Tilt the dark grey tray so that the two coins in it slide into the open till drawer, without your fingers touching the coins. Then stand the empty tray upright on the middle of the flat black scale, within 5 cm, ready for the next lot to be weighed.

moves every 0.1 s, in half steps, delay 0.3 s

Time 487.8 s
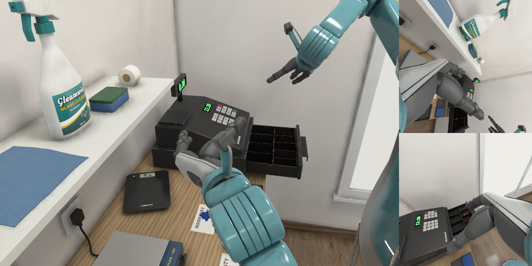C529 R562576472445568549578519560096t515488623i521606624m504606625e620518473 L504562369531483594583457465096t515512623i521394624m504394625e548616286

hold
Rt500499499i500502499
Rt500492497i500509496m500505498
Rt499485492i500517490m500513492
Rt501480487i500521485m500518487
Rt501484487i500517487m500517486
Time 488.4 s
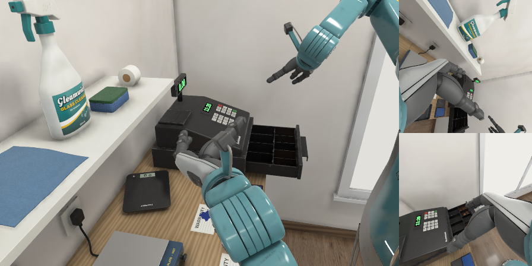C529 R562576472445568549578519560096t515488623i521606624m504607625e620518473 L504562369531483594583457465096t515512623i521394624m504394625e548616286

Rt499491492i500510490m500511491
Rt499496495i500505495m500506495
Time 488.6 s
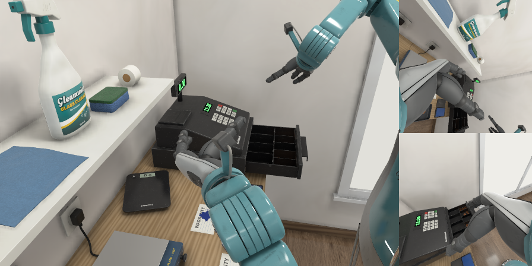C529 R562576472445568549578519560096t515477618i521616620m504615620e620518473 L504562369531483594583457465096t515512623i521394624m504394625e548616286

hold
hold
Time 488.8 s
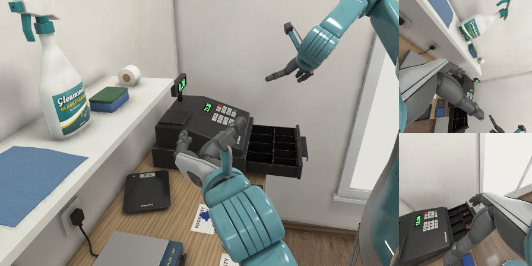C529 R562576472445568549578519560096t516466609i521627611m504626611e620518473 L504562369531483594583457465096t515512623i521394624m504394625e548616286

R500502500
R501508496494500500500
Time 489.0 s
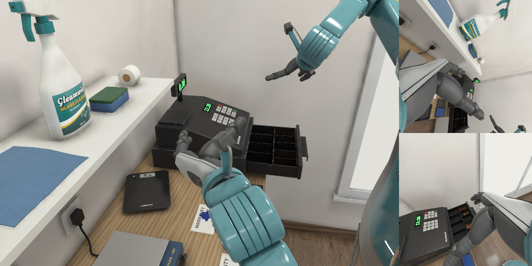C529 R562576472445568549578519560096t515464607i521630608m504629609e620518473 L504562369531483594583457465096t515512623i521394624m504394625e548616286

R504518491485502500500
R506528483475504500500e511506507
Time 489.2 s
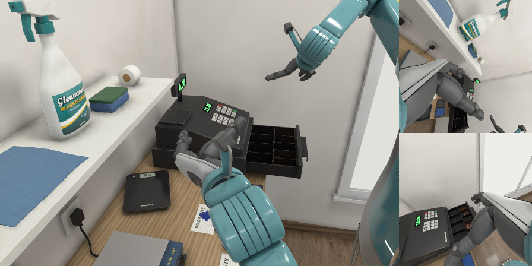C529 R562576472445568549578519560096t515464606i521630607m504630608e620518473 L504562369531483594583457465096t515512623i521394624m504394625e548616286

R509540473467506502500e513508507
R510548461456510503500e518514511
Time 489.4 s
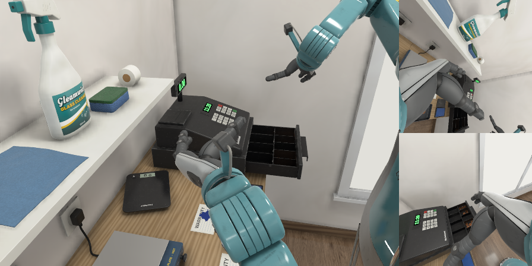C529 R563578471445570546578522559096t515464606i521630607m504630608e621519474 L504562369531483594583457465096t515512623i521394624m504394625e548616286

R510552447445512504500e523520514
R505552431436514508500e525526517
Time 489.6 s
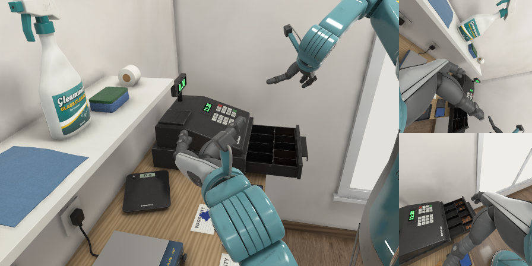C529 R564582468446575539579529554096t515464606i521630607m504630608e622520475 L504562369531483594583457465096t515512623i521394624m504394625e548616286

R501546416427518510500e528532522
R496534402418524512500e529538522
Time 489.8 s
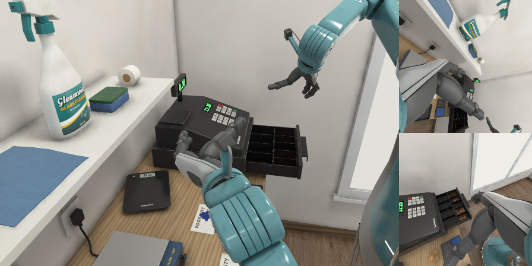C529 R565588462446580526581540543096t515464606i521630607m504630608e624522476 L504562369531483594583457465096t515512623i521394624m504394625e548616286

R487514389412530514500e531542523
R475488382405534517500e531548523
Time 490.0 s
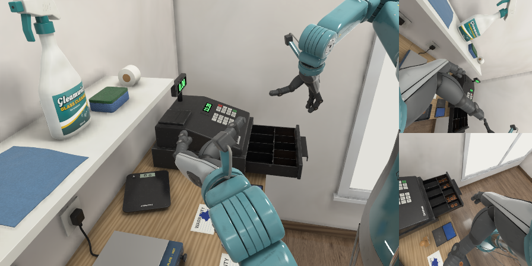C529 R565593453444582509581552526096t515464606i521630607m504630608e627525478 L504562369531483594583457465096t515512623i521394624m504394625e548616286

R461460385398540519500e532552521
R448432396394548518500e532558521
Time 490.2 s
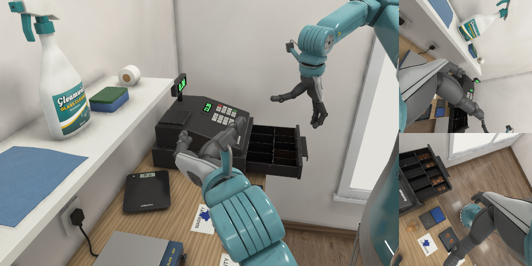C529 R563595440440579489580561499096t515464606i521630607m504630608e630529480 L504562369531483594583457465096t515512623i521394624m504394625e548616286

R436406420391556515500e528564520
R426386452387562512500e527568517
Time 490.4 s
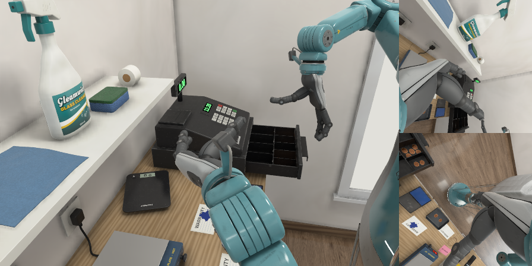C529 R559591427432568472573559466096t515464606i521630607m504630608e633534482 L504562369531483594583457465096t515512623i521394624m504394625e548616286

R420376490386566508500e523572514
R418380529388568500500e519576513
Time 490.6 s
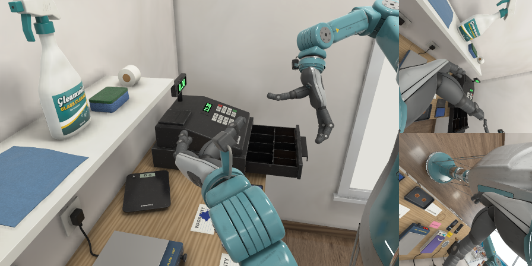C529 R552581418422551464559543432096t515464606i521630607m504630608e636540484 L504562369531483594583457465096t515512623i521394624m504394625e548616286

R419398568388570492500e514580510
R423428598389570482500e509580506
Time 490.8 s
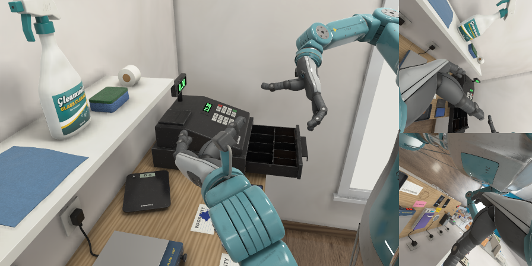C529 R544567416412534467539511409096t515464606i521630607m504630608e638546485 L504562369531483594583457465096t515512623i521394624m504394625e548616286

R431464616393568473500
R442502621398564463500
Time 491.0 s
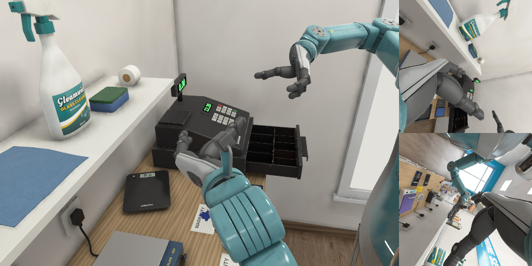C529 R535555423406525478514472405096t515464606i521630607m504630608e640554486 L504562369531483594583457465096t515512623i521394624m504394625e548616286

R455540612402558456500e495578497
R468576593408550449500e491578494
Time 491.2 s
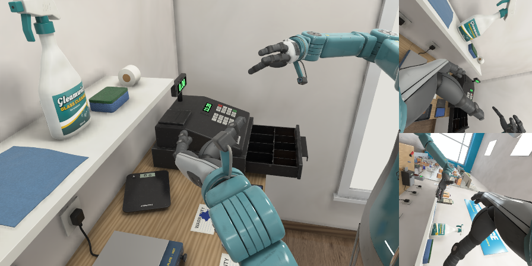C529 R527551435405529491488438423096t515464606i521630607m504630608e640561487 L504562369531483594583457465096t515512623i521394624m504394625e548616286

R479600565415538443500e488574491
R492610537422530441500e484562490
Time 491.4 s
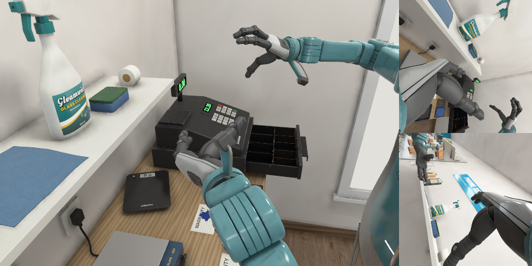C529 R523555448409542498463419455096t515464606i521630607m504630608e640568486 L504562369531483594583457465096t515512623i521394624m504394625e548616286

R504612509433520439500e480558489
R512604485443512442500e476554488
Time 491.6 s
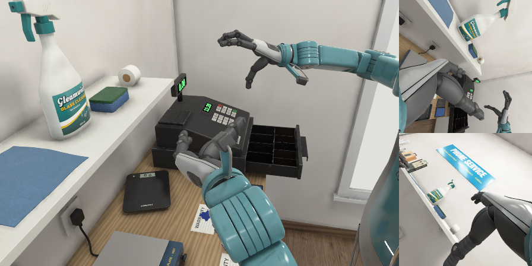C529 R520566455419559494442419488096t515464606i521630607m504630608e639576486 L504562369531483594583457465096t515512623i521394624m504394625e548616286

R519592466450504444500e474546487
R525580453458496448500e474538487
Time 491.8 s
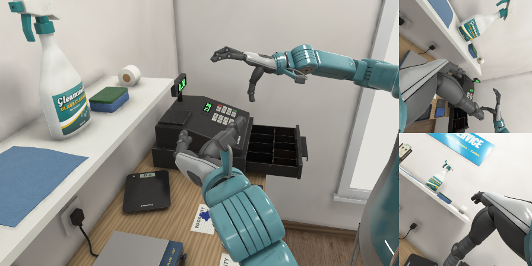C529 R521578456433572483426434512096t515464606i521630607m504630608e637582484 L504562369531483594583457465096t515512623i521394624m504394625e548616286

R530566448464492454500e476532488
R530552448471490460500e478526490
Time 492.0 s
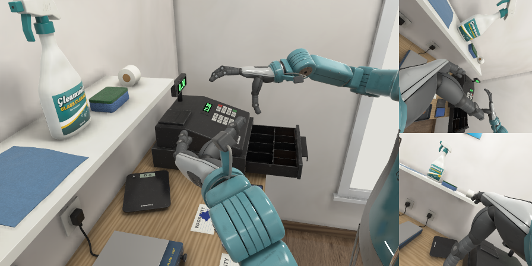C529 R524589452448580470415454524096t515464606i521630607m504630608e634587483 L504562369531483594583457465096t515512623i521394624m504394625e548616286

R529540452478488465500e480522491
R525528459482488473500e484516492
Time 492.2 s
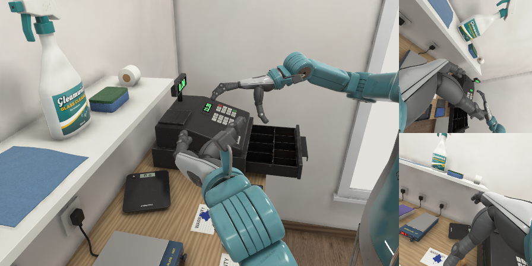C529 R527596446463583457408473527096t515464606i521630607m504630608e632591482 L504562369531483594583457465096t515512623i521394624m504394625e548616286

R523518469487490480500e487514493
R516512479491494485500
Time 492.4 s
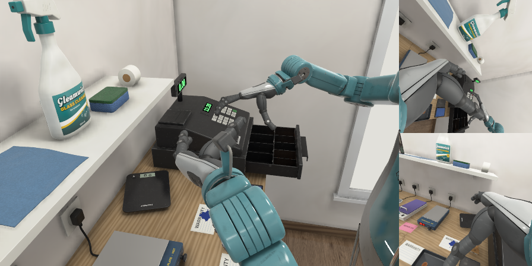C529 R531601440476582449404487524096t515464606i521630607m504630608e630594481 L504562369531483594583457465096t515512623i521394624m504394625e548616286

R507506489496496493500
hold
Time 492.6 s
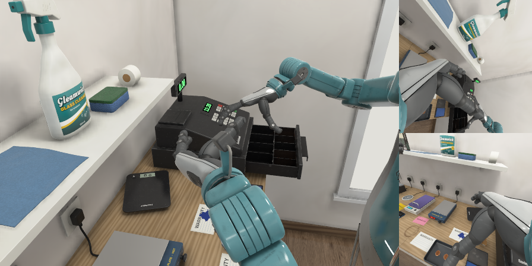C529 R534603436485581443402496521096t515464606i521630607m504630608e628595480 L504562369531483594583457465096t515512623i521394624m504394625e548616286

R500500500
hold
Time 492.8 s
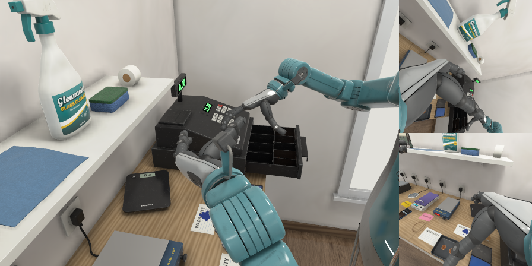C529 R535603435488580442402500520096t515464606i521630607m504630608e628595480 L504562369531483594583457465096t515512623i521394624m504394625e548616286

hold
R500502500 L500502500
R500508500e501504502 L500510500e496502484
R500520500e501514504 L500520500e492508473
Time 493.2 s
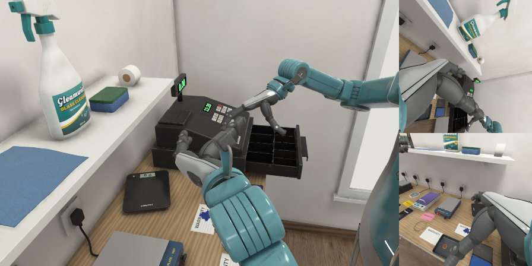C529 R535603435488580442402500520096t515464606i521630607m504630608e628595480 L504562369531483594583457465096t515512623i521394624m504394625e548616286

R500532500e501524504 L498530500e491520471
R500542500e501532504 L498540500e492528473
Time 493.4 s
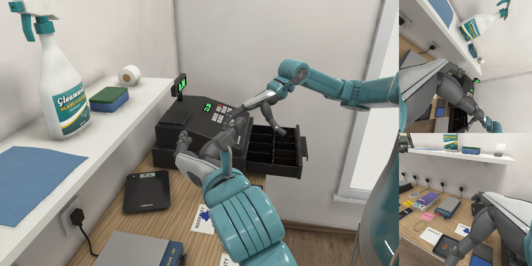C529 R535604435488580442402500520096t515464606i521630607m504630608e628596480 L504563369531483594583457465096t515512623i521394624m504394625e548616285

R500550500e503536505 L498550500e494534474
R500552500e503538503 L500552500e496538476
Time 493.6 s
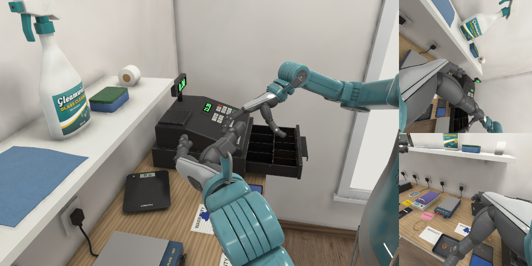C529 R535607435488580442402500520096t515464606i521630607m504630608e628598480 L504566369531483594583457465096t515512623i521394624m504394625e547618282

R500550500e501540502 L500550500e496538483
R498544500e499538504 L500546500e495538486
